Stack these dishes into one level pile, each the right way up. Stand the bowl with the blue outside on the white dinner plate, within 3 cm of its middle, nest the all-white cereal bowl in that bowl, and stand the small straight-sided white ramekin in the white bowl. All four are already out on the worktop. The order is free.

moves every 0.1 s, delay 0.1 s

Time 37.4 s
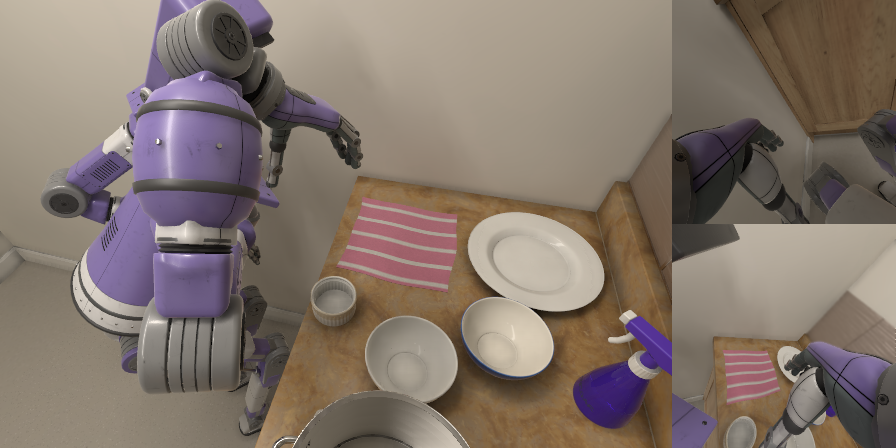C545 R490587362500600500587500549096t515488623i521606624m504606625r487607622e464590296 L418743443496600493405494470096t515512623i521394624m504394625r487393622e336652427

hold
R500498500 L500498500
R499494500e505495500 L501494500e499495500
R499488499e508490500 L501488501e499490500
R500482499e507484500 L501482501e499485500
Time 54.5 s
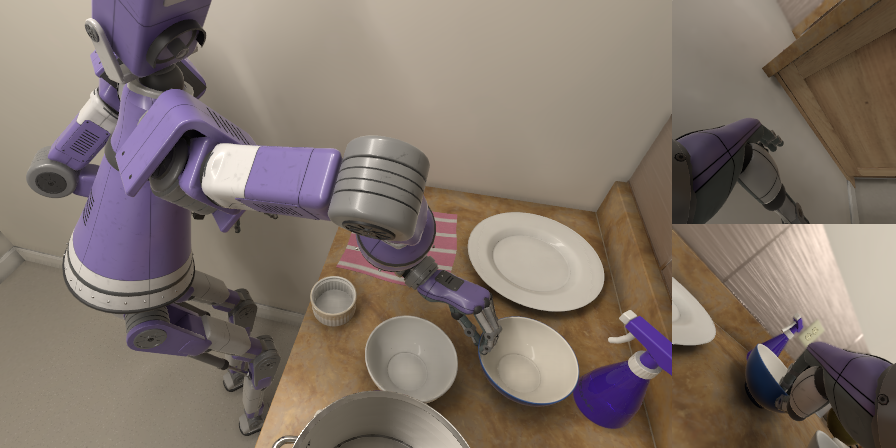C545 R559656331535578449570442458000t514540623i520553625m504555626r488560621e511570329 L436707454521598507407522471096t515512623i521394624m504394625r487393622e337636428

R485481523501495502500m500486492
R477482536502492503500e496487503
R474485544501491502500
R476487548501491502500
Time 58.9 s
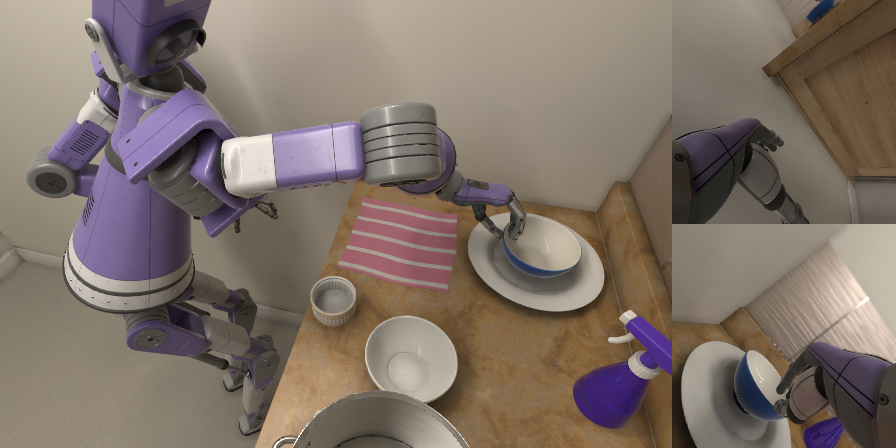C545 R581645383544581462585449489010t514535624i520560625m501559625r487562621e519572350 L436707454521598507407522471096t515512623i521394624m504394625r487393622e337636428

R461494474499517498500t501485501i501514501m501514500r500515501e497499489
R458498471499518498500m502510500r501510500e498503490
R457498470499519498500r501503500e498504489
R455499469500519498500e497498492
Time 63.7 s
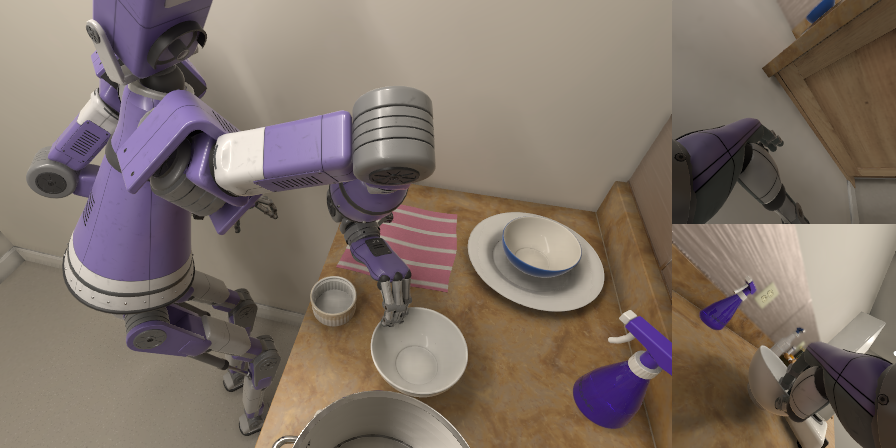C545 R524648339509579439546443432000t514540623i522552625m503553626r488558620e516566346 L436707454521598507407522471096t515512623i521394624m504394625r487393622e337637428

R544475513499481500500
R549479516500481500500e488480497
R550482518500480500500e490490488
R549486521500480500500e494497488
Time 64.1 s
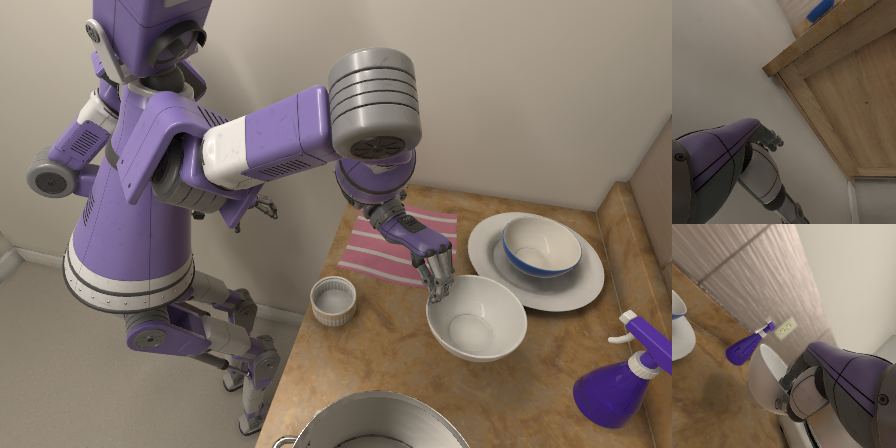C545 R543638345524579444563443447000t514539623i521552625m503553626r488558620e510554343 L436707454521598507407522471096t515512623i521394624m504394625r487393622e337637428

R547489523500481500500e497504488
R548490528500480500500e500505495
R546493531501480500500e502507496
R543496535501480499500e505509499
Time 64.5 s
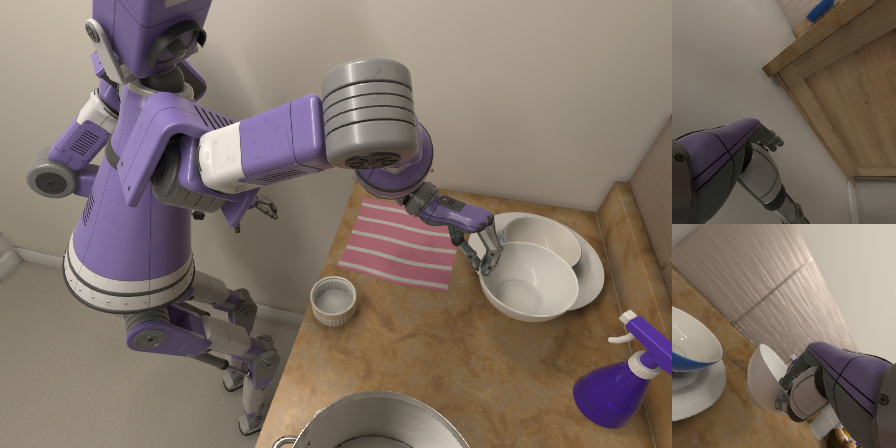C545 R563634356537580453576444466000t514539623i521552625m503553626r488558620e508554339 L436707454521598507407522471096t515512623i521394624m504394625r487393622e337637428

R540499537501480499500e507509505
R536501541501480500500m502487492r500499500e508507511
R531502543501481500500e509512507
R522503538501485500500e509513506
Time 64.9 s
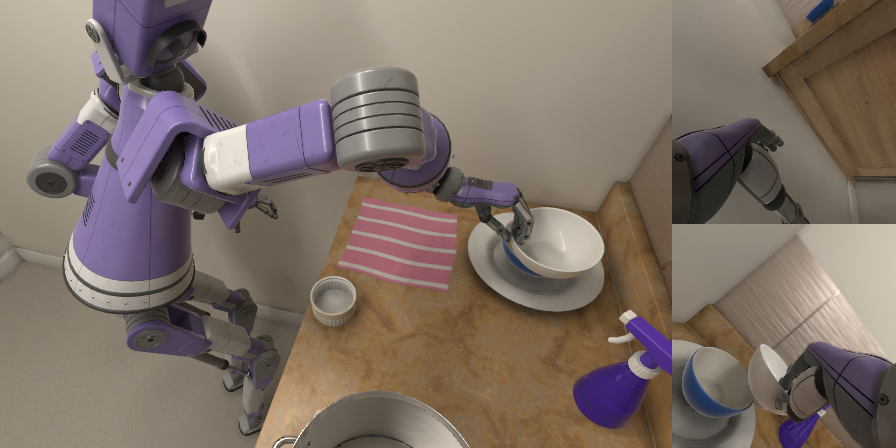C545 R579633372548581465583446488000t514539623i521552625m503553626r488558620e511557341 L436707454521598507407522471096t515512623i521394624m504394625r487393622e337637428

R514504527501489499500
R507502515501494499500
hold
R500499502501499499500
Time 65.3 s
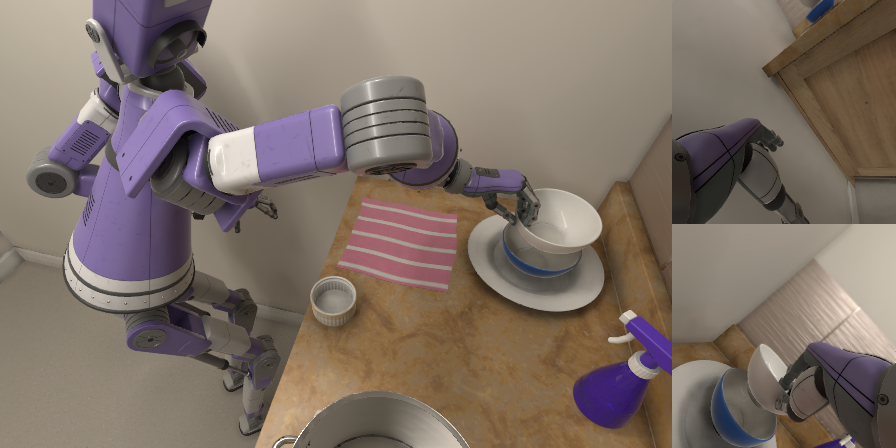C545 R585635382552581472584446499000t514539623i521552625m503553625r488558620e513561344 L436707454521598507407522471096t515512623i521394624m504394625r487393622e337636428

R499499500
hold
hold
hold
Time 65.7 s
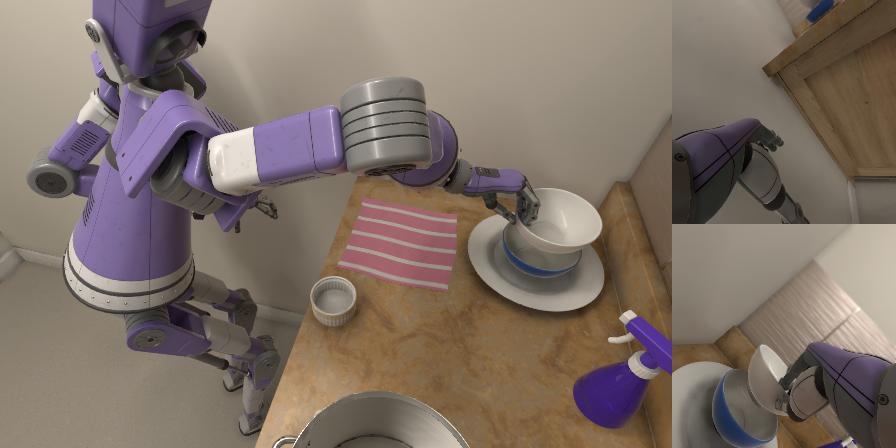C545 R585635382552581473584446499000t514539623i521552625m502553625r488558620e513561343 L436707454521598507407522471096t515512623i521394624m504394625r487393622e337637428

R500509501498500500500
R500519502497500502500e508514506
R500523503497500502500e509519503
R500520502498500501500e507516502
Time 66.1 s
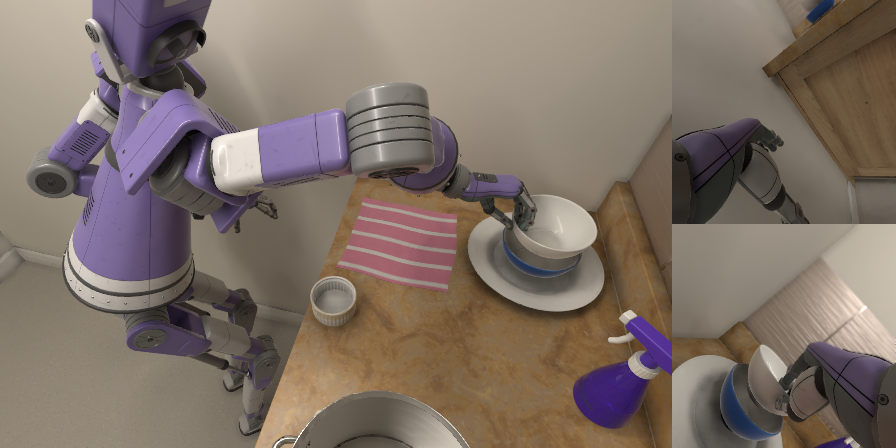C545 R585640383550582471585448500000t514539623i521552625m503553625r488558620e515563345 L436707454521598507407522471096t515512623i521394624m504394625r487393622e337637428

R499516501
R499512500
R500507500
R500505500
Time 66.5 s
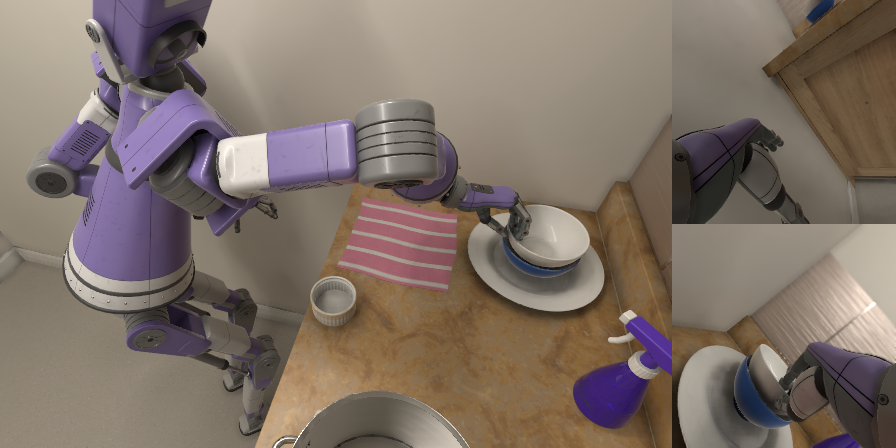C545 R585646383549582470586449501000t514539623i521552625m502553625r488558620e517569346 L436707454521598507407522471096t515512623i521394624m504394625r487393622e337637428

hold
R499500500
Rt505537478m503486492r500500501
hold
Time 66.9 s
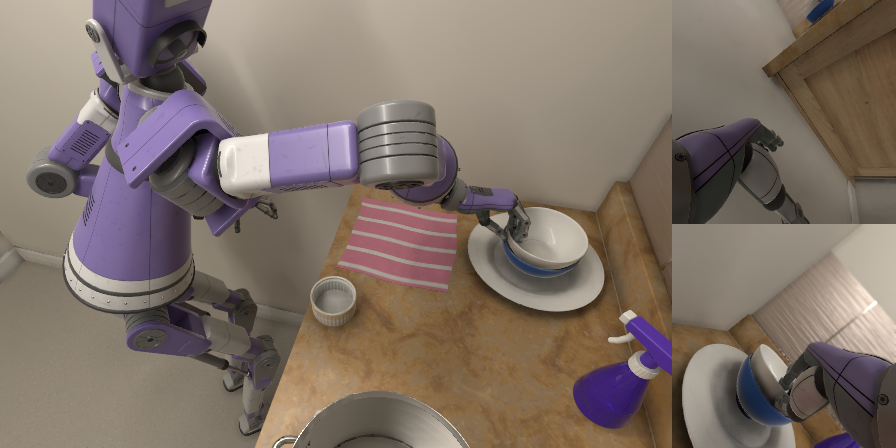C545 R585648383549582470586449501000t514539623i521552625m502553625r488558621e518569347 L436707454521598507407522471096t515512623i521394624m504394625r487393622e337637428

R500500500500500500500t503529486i498482490m503489493
R500499500t501511496i499494497m502496498r500500499
Rt501500500i500501500m500501500
R500497500t500499500i501501500m500502500r501501499
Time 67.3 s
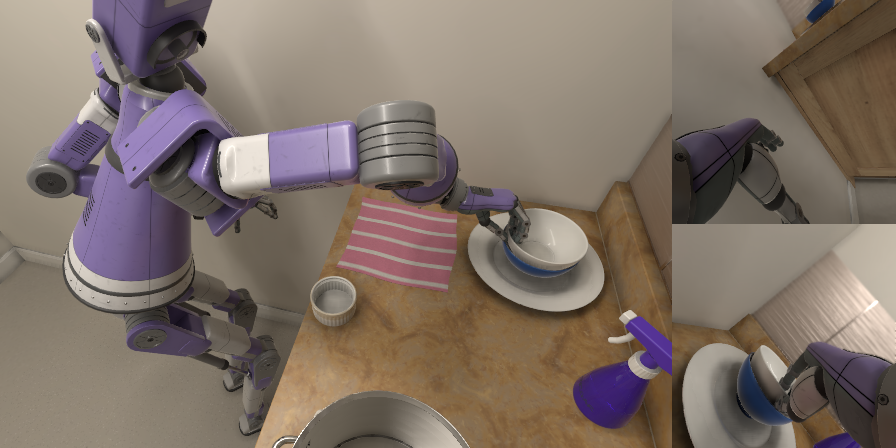C545 R585648383549582470586449501000t514539623i521552625m502553625r487559621e518569347 L436707454521598507407522471096t515512623i521394624m504394625r487393622e337637428

R500496500t500498500i501501500m500502500r501502500
R499488500t500498500i500502500m500503500r501503500
R498479499500501500500t500496500i500506500m500507500r500506500
R493473495502506498500t501489500i500512500m500511500r500510501
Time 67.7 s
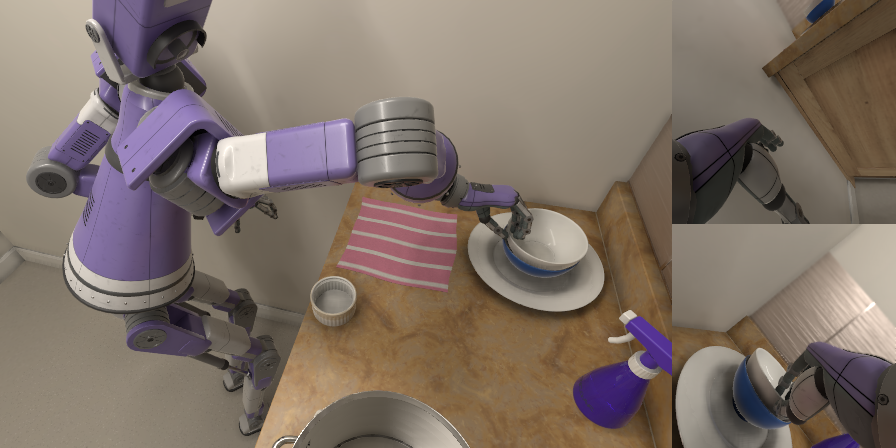C545 R585644383549582470586449501006t514534624i522555625m502555625r488562621e517568346 L436707454521598507407522471096t515512623i521394624m504394625r487393622e337637428

R486475491504511496500t501484500i500516500m501515500r500514501
R483484490506515494500t501483500i499518500m501513500r500518501
R483493489506517494500t500484500i499518500m501515500r500514501
R483499489506517494500t500484500i500517500m501519500r500518500e504508503
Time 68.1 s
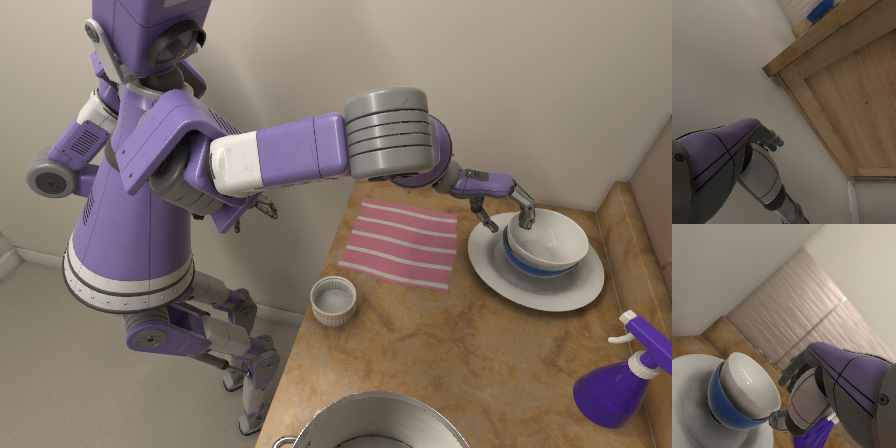C545 R579635379549581467581444483041t515517624i521574625m503572625r487581622e515563344 L436707454521598507407522471096t515512623i521394624m504394625r487393622e337637428

R481500489506517493500t500483500i500517500m501520500r500518499
R478502487507517493500t500482500i500517500m501519500r500519499
R477503487507518493500t500484499i500513500m500518500
R476504487506518494500i500508500m500512500
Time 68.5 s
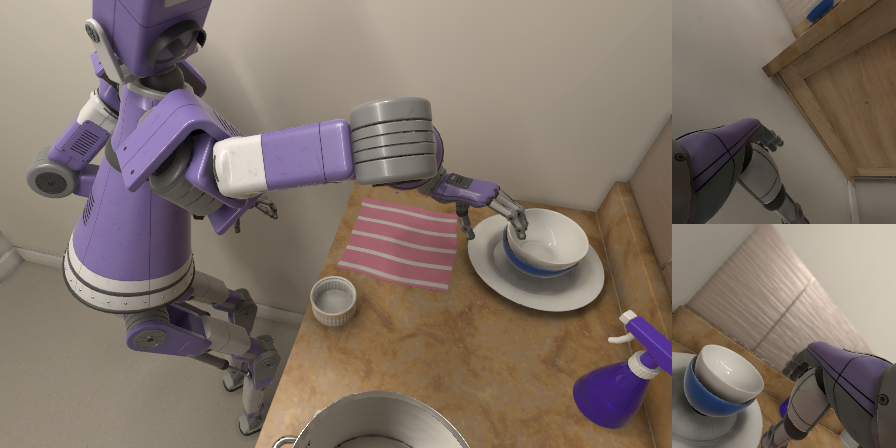C545 R571636374548580464568440458088t515495624i521598625m504597625r487604622e516566344 L436707454521598507407522471096t515512623i521394624m504394625r487393622e337637428

R477504487506517494500i500506499
R477504488506517494500
R476505488507518493500e503504505
R475506489507518493500e502496511
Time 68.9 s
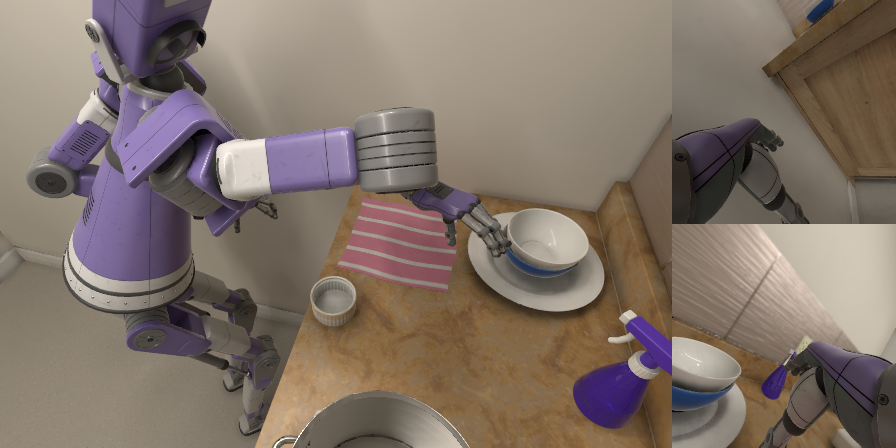C545 R561637368546579459549440437096t515488623i521605624m504606625r487606622e517570345 L436707454521598507407522471096t515512623i521394624m504394625r487393622e337637428

R476505490506517494500e501491514
R476505490506518494500e501492515
R476505490506518494500e501495512
R476507490506518494500e501497508
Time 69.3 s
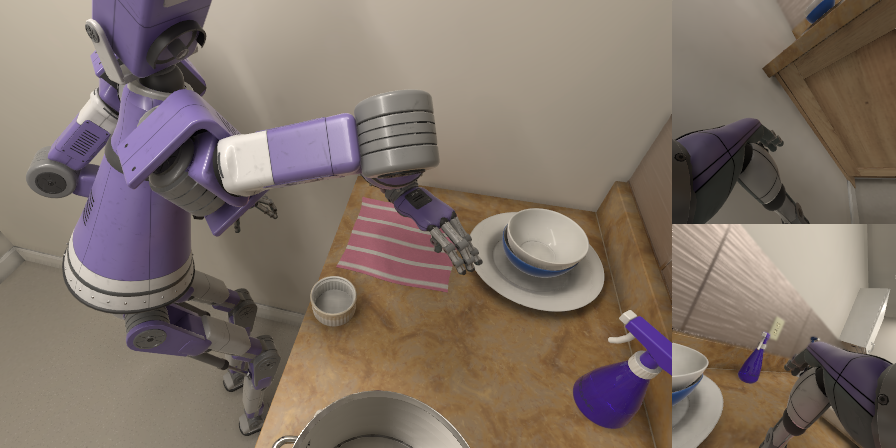C545 R550639363543579456526443422096t515488623i521606624m504606625r487606622e518568350 L436707454521598507407522471096t515512623i521394624m504394625r487393622e337636428

R475507491507518493500e501500504
R475506492507517493500e500499503
R475506492507517494500
R475506493507518494500
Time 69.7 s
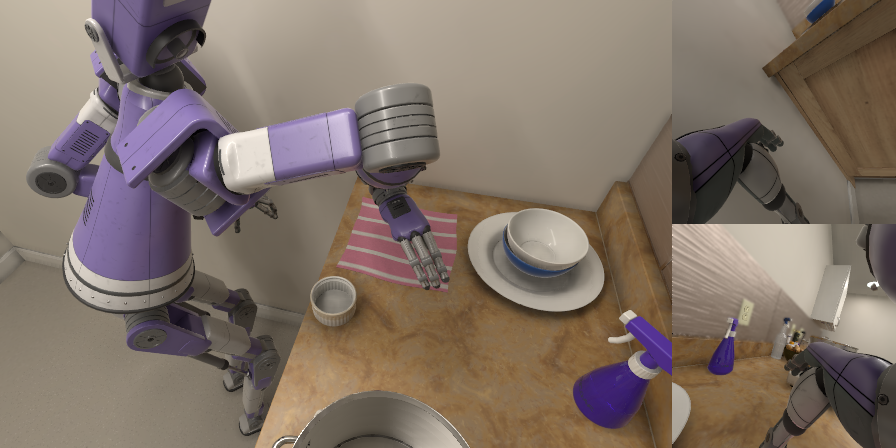C545 R540642359539579454500450413096t515488623i521606624m504606625r487606622e518567352 L436707454521598507407522471096t515512623i521394624m504394625r487393622e337636428

R475506494507518494500
R474507494506517494500
R474506495506517494500e499499497
R474506495507518493500e497492500
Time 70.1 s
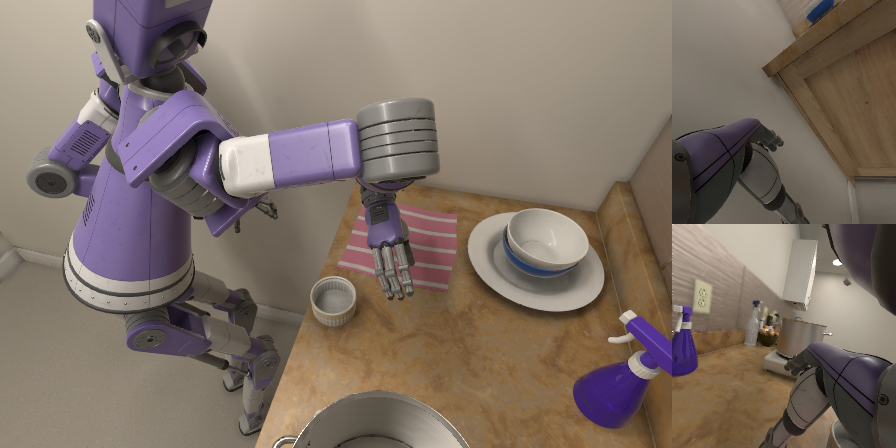C545 R529645356535581453473460412096t515488623i521606624m504606625r487606622e518569349 L436707454521598507407522471096t515512623i521394624m504394625r487393622e337637428

R474505496507518493500
R474506497507517494500
R474505498507517494500
R474506499507518494500
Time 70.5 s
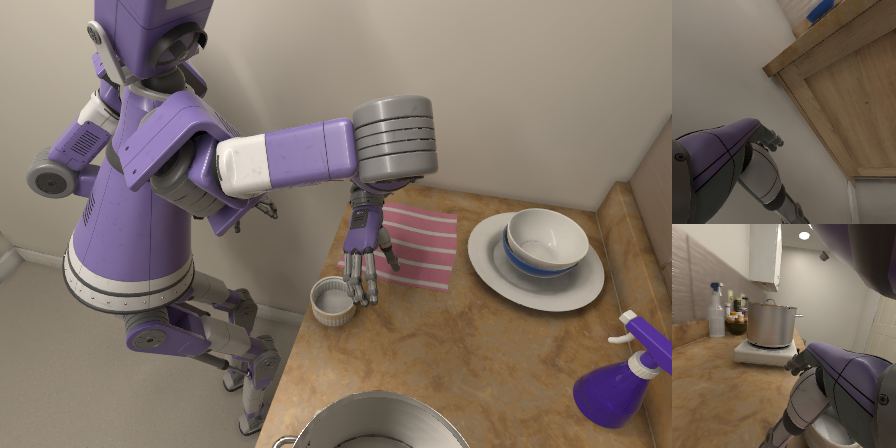C545 R518647355531583453448473419096t515488623i521606624m504606625r487606622e517568347 L436707454521598507407522471096t515512623i521394624m504394625r487393622e337637428

R474505500506517494500
R473505501507518493500
R473505502507517494500
R475505503507517494500
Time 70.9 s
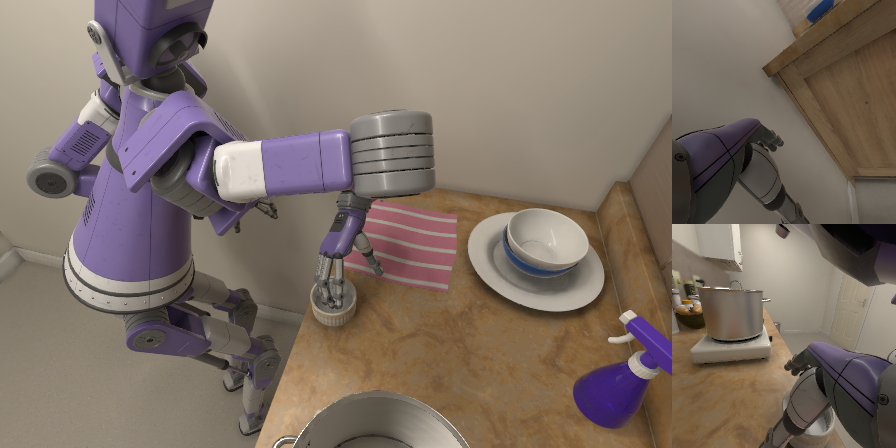C545 R506650355527584454427487433096t515488623i521606624m504606625r487606622e516568342 L436707454521598507407522471096t515512623i521394624m504394625r487393622e337637428

R476504504506516494500
R480503504505513495500e496504485
R485502503504510497500
R492502502
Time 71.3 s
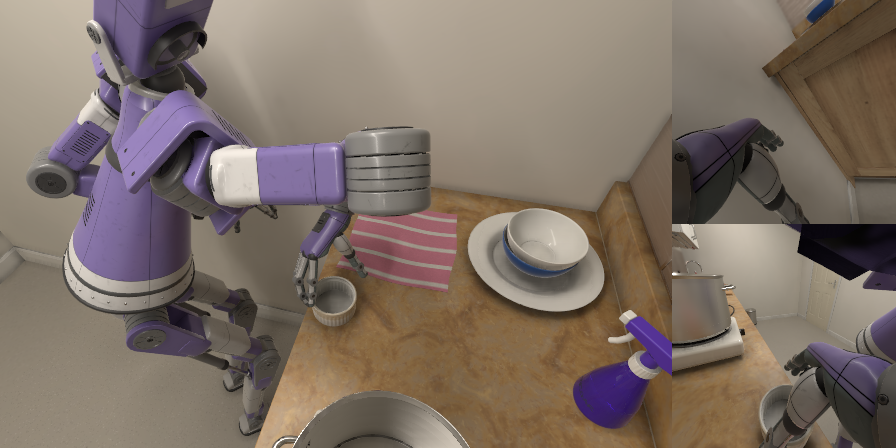C545 R497651356525586456414498449096t515488623i521606624m504606625r487606622e514570336 L436707454521598507407522471096t515512623i521394624m504394625r487393622e337637428

R497501501501502500500
hold
hold
hold
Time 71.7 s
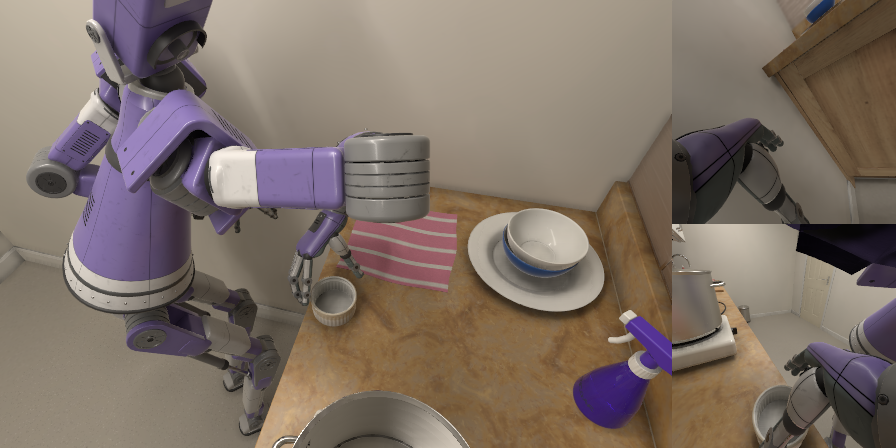C545 R495652356524587456413499452096t515488623i521606624m504606625r487606622e514570334 L436707454521598507407522471096t515512623i521394624m504394625r487393622e337637428

Ri499500500m500493500r500499500
Ri497500500m500473495r500481501
Ri496500500m501445472r501449487
Ri496500500m502449455r502439457
Rm499472462r502460448
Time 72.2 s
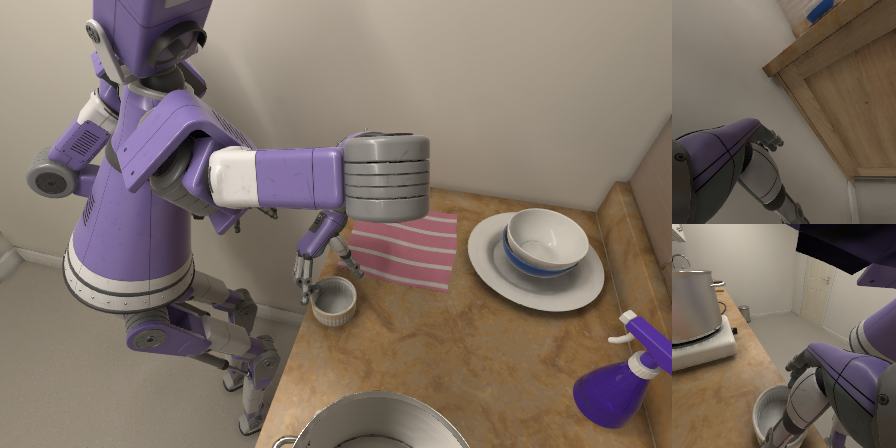C545 R496652356524587456413499451079t515488623i519604625m506560608r488565615e514570334 L436707454521598507407522471096t515512623i521394624m504394625r487393622e337637428

Rr502488462
Ri499501500m501498493
Rm501500495
R501501500
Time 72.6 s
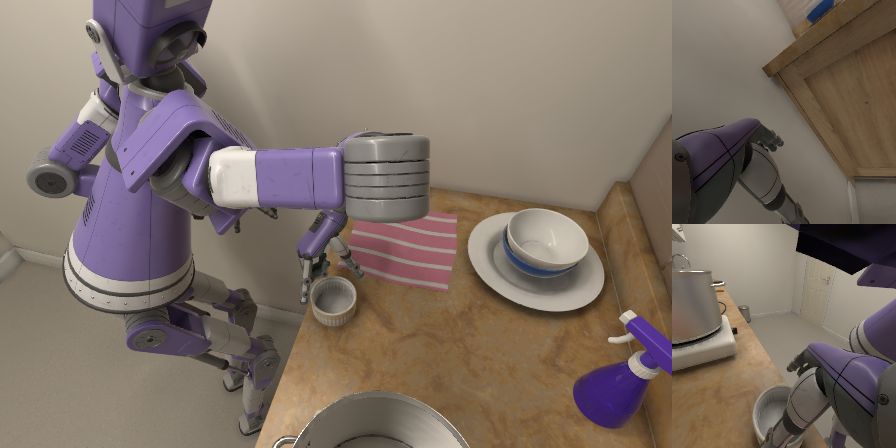C545 R496652356524587456413499451071t515488623i516606624m506543578r490540567e514570334 L436707454521598507407522471096t515512623i521394624m504394625r487393622e337637428

R502506500m500500498
R502512500500500499500
R502515500
R502515500
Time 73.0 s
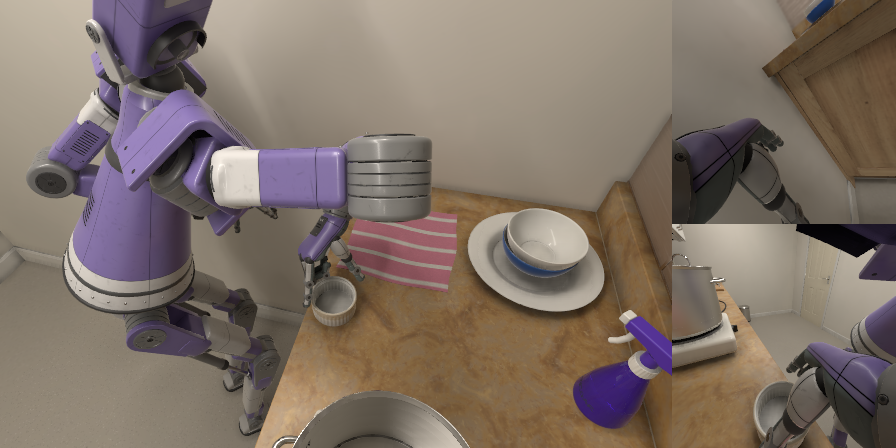C545 R496655356524587456413500451071t515488623i516604624m506543575r490540567e514571335 L436707454521598507407522471096t515512623i521394624m504394625r487393622e337637428

R501514500
R500513500
hold
R500503500
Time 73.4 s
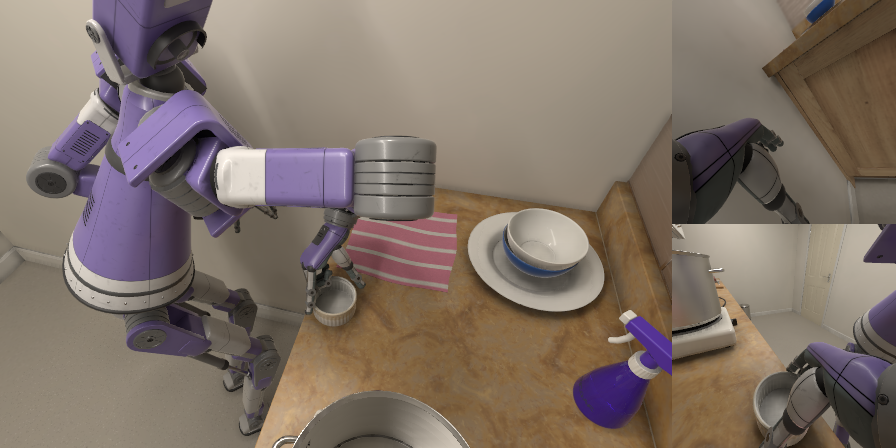C545 R497661356524586456413500451071t515488623i516604624m506543575r490540567e516574338 L436707454521598507407522471096t515512623i521394624m504394625r487393622e337637428

hold
R500500500
Rt500502501i499500500
Rt500508501
Rt501512501
Rt500509502i500496501r500500499
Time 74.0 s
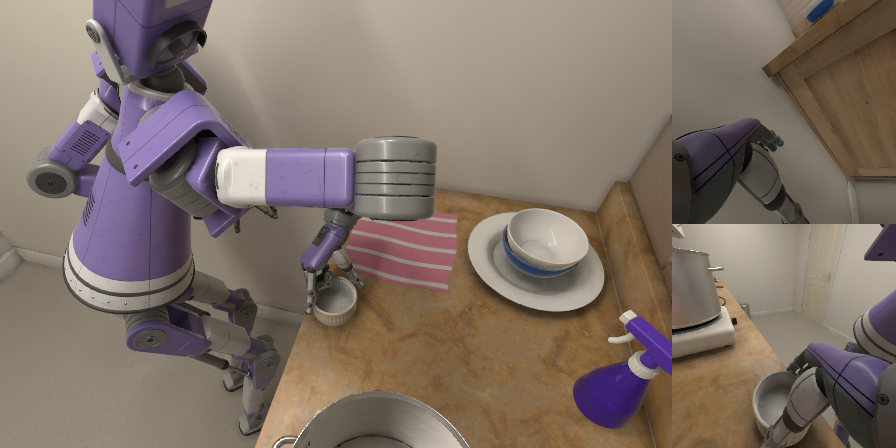C545 R497661356524587456413500451068t515490624i515604624m506543575r490540567e517575338 L436707454521598507407522471096t515512623i521394624m504394625r487393622e337637428

Ri500490503m500500498r500500498
Rt499504503m500500497r500500497
hold
Rt499507502m500500498
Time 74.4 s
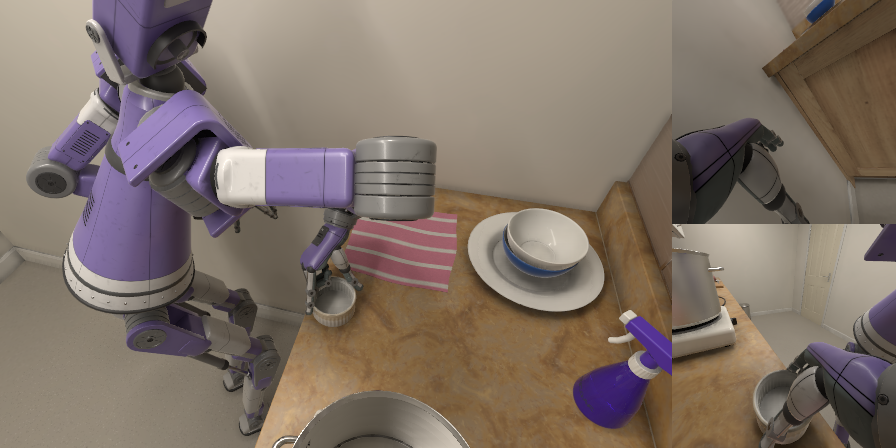C545 R496661356524587456413500451065t515494624i515602625m506543573r490540565e517574338 L436707454521598507407522471096t515512623i521394624m504394625r487393622e337637428

R501499501t500509502i500492502r500501499
R503489501500499500500t501512502i500491502m500500499
R506478501500497499500
R516472503500491499500t501513502i500488502m500500499r500500499
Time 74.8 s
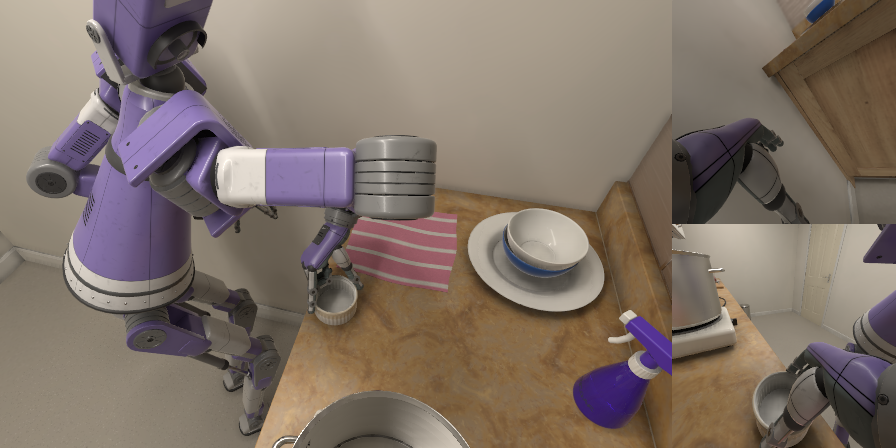C545 R497659356524587456413500451062t514494625i515600626m506544571r490541563e516573338 L436707454521598507407522471096t515512623i521394624m504394625r487393622e337637428

R529470506500486500500t501513502i500486503m500500498e494484499
R540472509500483500500t501515502i500484503
R546475509500482500500
R550479510499482500500t501518502i501482503r499500499
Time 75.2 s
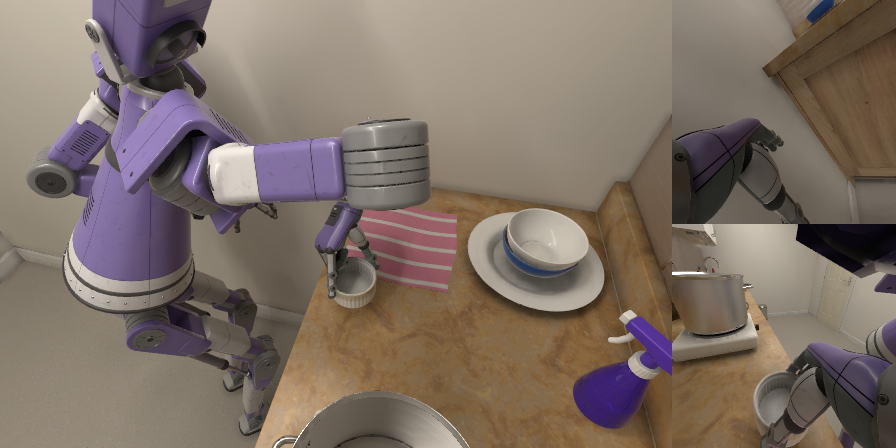C545 R508647359532587462423500437061t515496625i515599626m506544569r490541562e513567337 L436707454521598507407522471096t515512623i521394624m504394625r487393622e337636428

R551481511499482500500
R553483511500481499500t501520502i501480503m500500499r500500499
R553486510500482499500t501522502i500479503r500500499e501497506
R554487511500482499500t501523502i500478503
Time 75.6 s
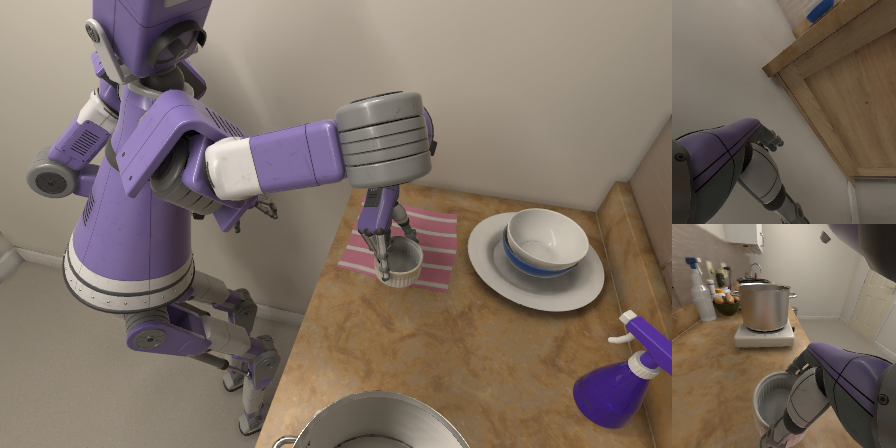C545 R530639364540587471442500419060t515496625i515598626m506544569r490541561e513562340 L436707454521598507407522471096t515512623i521394624m504394625r487393622e337637428

R555489511500481499500t501524501i500476502m500500499
R555490511500481499500t501525501i501475502r500501499
R555492511500481499500t501527501i501475502
R555494511500482499500t501527501i501474502m500501499
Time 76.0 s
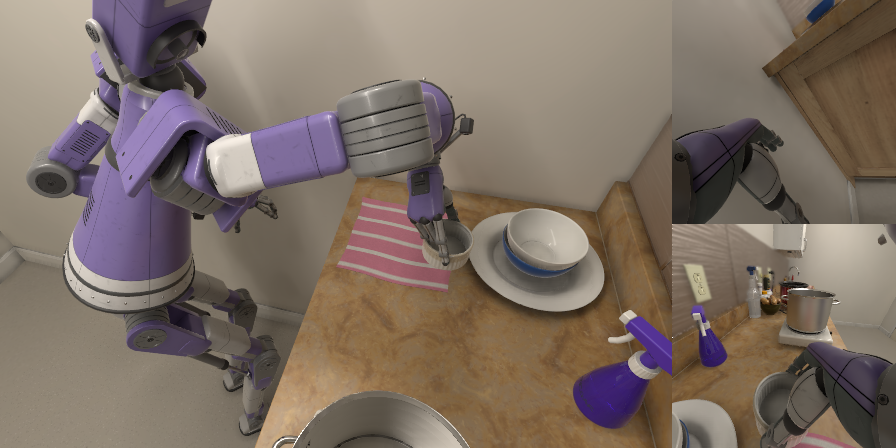C545 R553634370546587482465500406058t515497625i515597626m506544567r490541560e513561344 L436707454521598507407522471096t515512623i521394624m504394625r487393622e337636428

R556495511500481499500t501528501i501472502r500500499
R557496511501481499500t502529501i501471502e506508508
R556498511501481499500t502531501i501470502m500500499e508515506
R555501510500482499500t502532500i501468501e509519507
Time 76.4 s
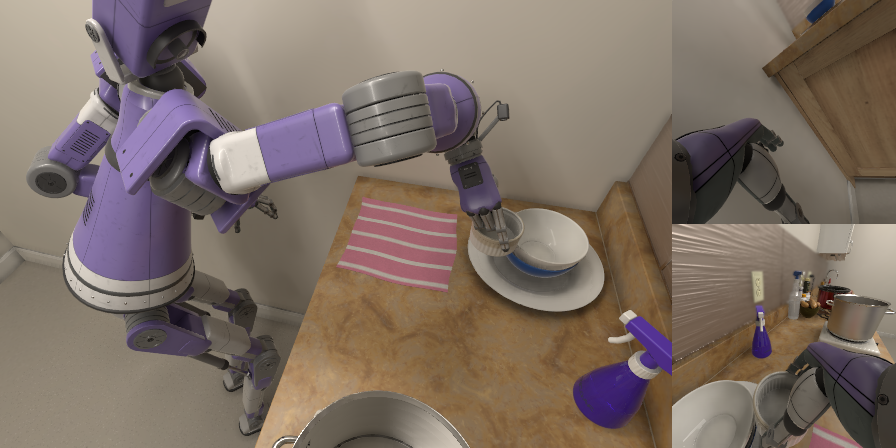C545 R576632375549587495490500400058t515498625i515597626m506544566r490542559e515562348 L436707454521598507407522471096t515512623i521394624m504394625r487393622e337636428

R554503510500482499500e510519511
R545503509501485499500t502534500i502465501r500500499
R533503507501489499500
R517503504500494499500t502536499i502463500m500500499
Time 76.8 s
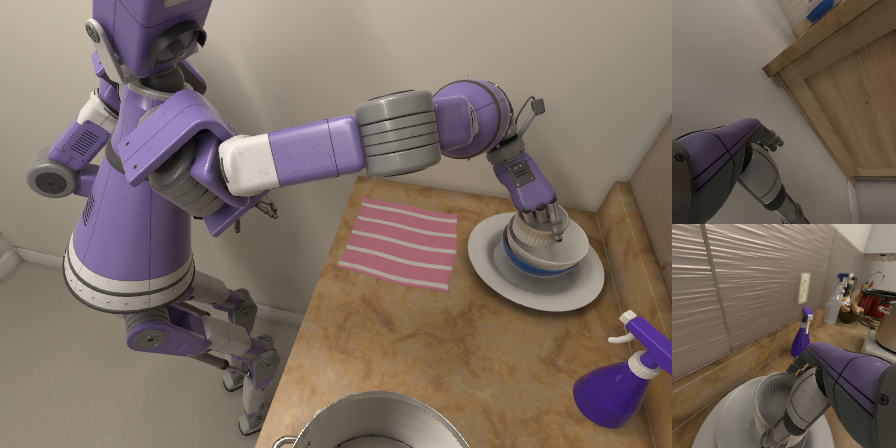C545 R597632380549587507514500401057t515498625i515597626m506544566r490542558e519569353 L436707454521598507407522471096t515512623i521394624m504394625r487393622e337636428

R506501501500497498500t501538499i501462500r500501499
Rt502539499i501461500
Rt502540498i502460499m500500499
Rt502541498i502458499
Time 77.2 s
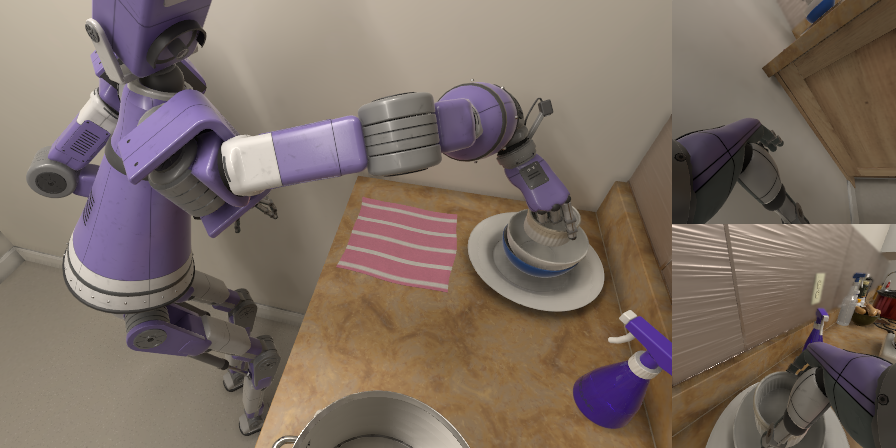C545 R602633381549586510520500402057t515499625i515597626m506544565r490543557e519570354 L436707454521598507407522471096t515512623i521394624m504394625r487393622e337636428

Rt502542498i502457499r500500499
Rt502543497i502456498
Rt503545497i503455498m500501499
R500501500
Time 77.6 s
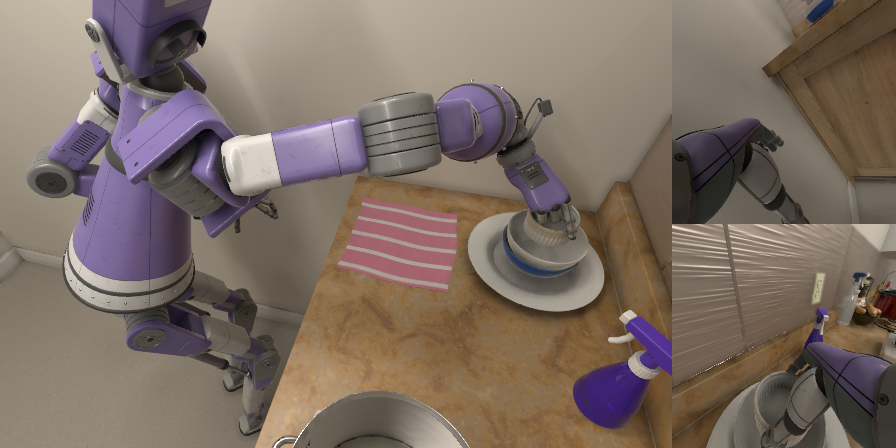C545 R602633381550586510520500402057t515499625i514597626m506544564r490543556e519570354 L436707454521598507407522471096t515512623i521394624m504394625r487393622e337636428

R502510500
R504521500
R504527500
R503527501
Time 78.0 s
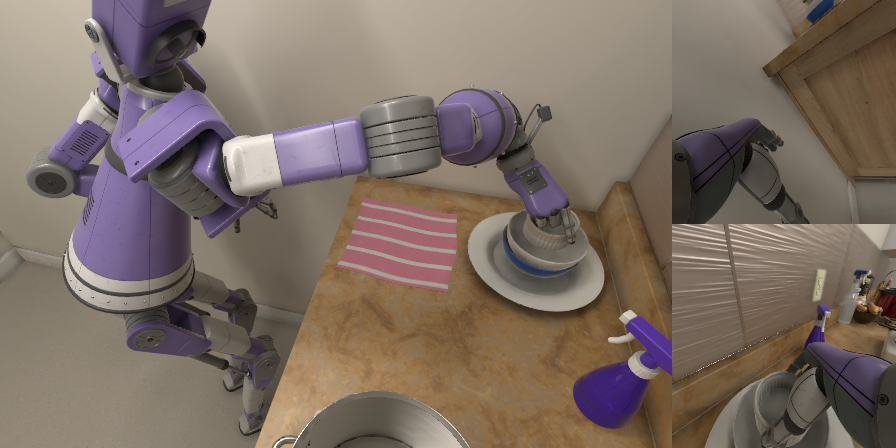C545 R602637381550586510519500402057t515499625i515597626m506545563r490543556e520572355 L436707454521598507407522471096t515512623i521394624m504394625r487393622e337636428

R501521500
R500515500
R500509500
R499507500
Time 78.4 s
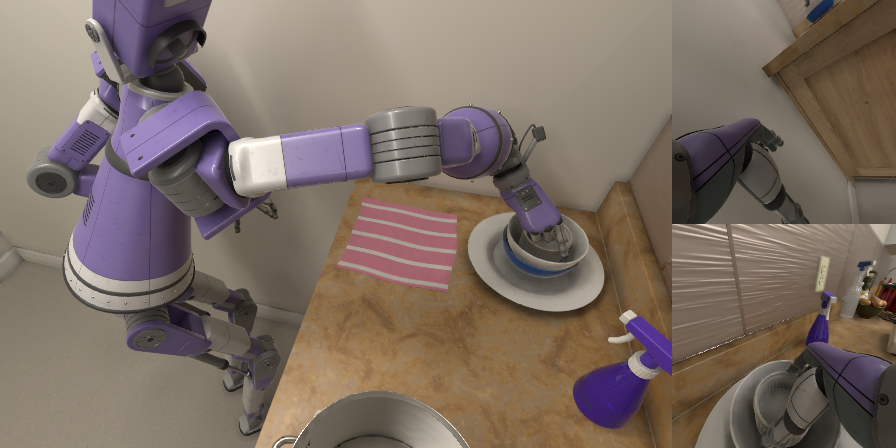C545 R603647381550586510519500402057t515499625i515597626m506545563r490543556e522577358 L436707454521598507407522471096t515512623i521394624m504394625r487393622e337636428

hold
hold
R500500500t501534500i502465501
Rt500511501i500488502
R500499500t500499500i500501500
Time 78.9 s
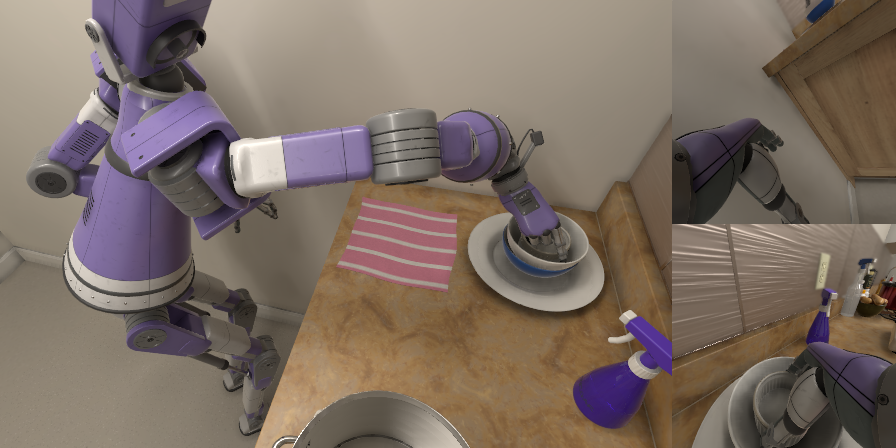C545 R603649381550586510519500402058t515498625i516597626m506545563r490543556e522578358 L436707454521598507407522471096t515512623i521394624m504394625r487393622e337636428

R500497500
R500489500t500499500i500501500
R499479500i500499500
R492468500e495484487
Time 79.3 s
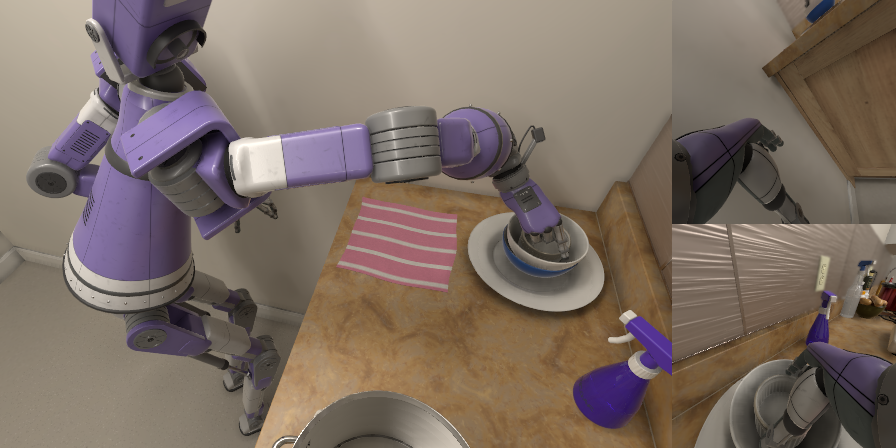C545 R603646381550586510520500402061t515496625i515599626m506545563r490543556e522577358 L436707454521598507407522471096t515512623i521394624m504394625r487393622e337636428

R484460499t500498500i500501500m500499504r500499504
R473459497t500497500i500505499m500500506r500499505
R462461496t500497499m500500506r500499505
R455468496t500498499m500500506r500499505
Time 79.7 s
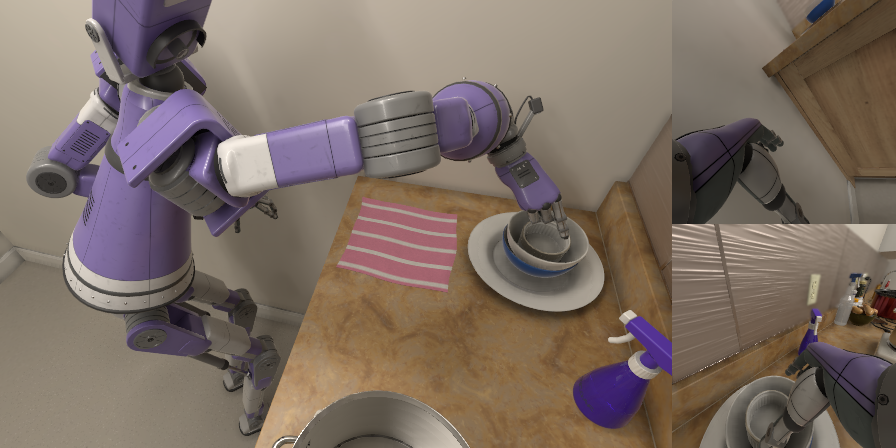C545 R595630381550586510520500402064t515493625i515600626m506545568r490542560e518568351 L436707454521598507407522471096t515512623i521394624m504394625r487393622e337636428

R453475496m500499505r500499504
R460484497t500499500i500501500r500499503e487491477
R469492498m500499502
R484498498r500500501
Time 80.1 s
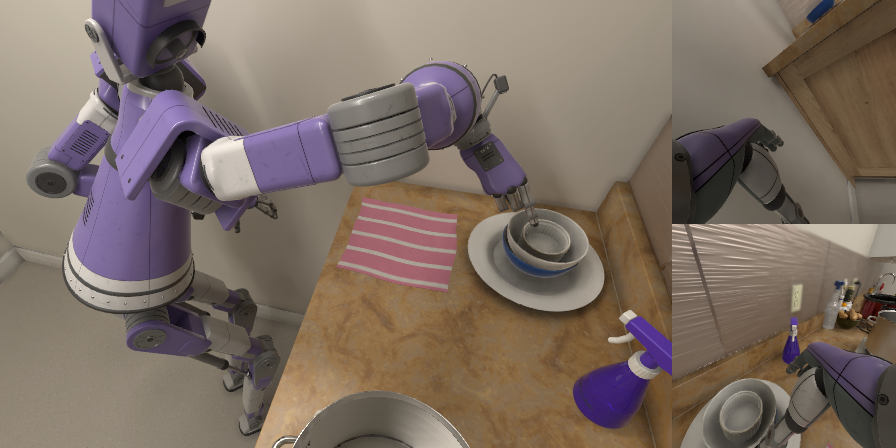C545 R577620379550586510520500402066t515492624i515602625m506544574r490540565e511560339 L436707454521598507407522471096t515512623i521394624m504394625r487393622e337637428

hold
hold
R500501501
hold
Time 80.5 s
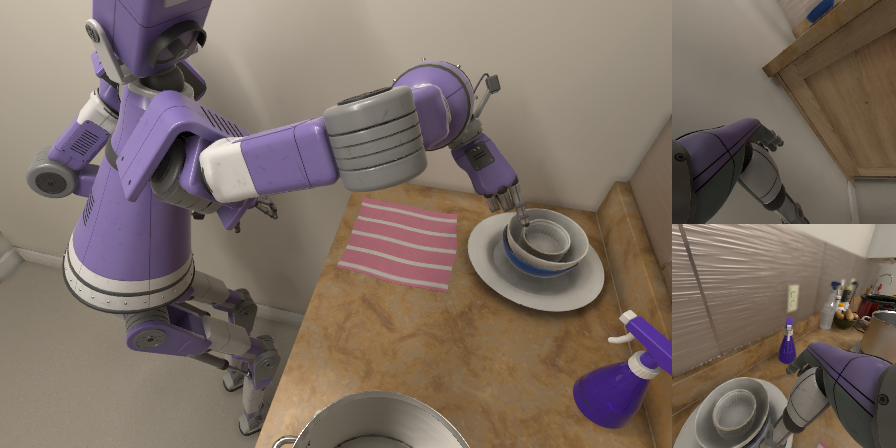C545 R575620378550586510520500402066t515491624i515601625m506543574r490540566e510559337 L436707454521598507407522471096t515512623i521394624m504394625r487393622e337637428

hold
hold
hold
hold
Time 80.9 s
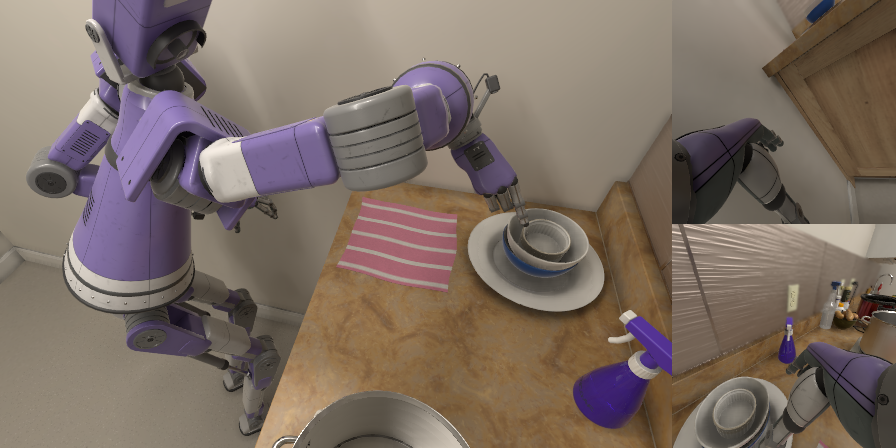C545 R575620378550586510520500402066t515491624i515601625m506543574r490540566e510559337 L436707454521598507407522471096t515512623i521394624m504394625r487393622e337637428

hold
hold
hold
hold
